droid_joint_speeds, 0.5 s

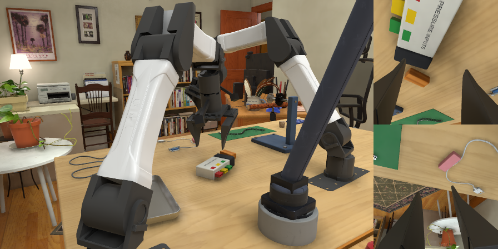R joints 11 33 65 59 89 -14, 521 -222 109, 37 9 -93, -41 91 -8, 40. L joints 56 37 66 63 89 -3, 310 -70 71, 11 -21 -97, 86 51 -1, 75. Camera -258 380 297, 81 -54 -22, -55 -83 -2

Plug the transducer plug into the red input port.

[-0.11, 0.02, -0.04, 0.01, 0.00, 0.00, 0.47, 0.12, 0.09, -0.10, 0.01, -0.09, -0.25, 0.00]
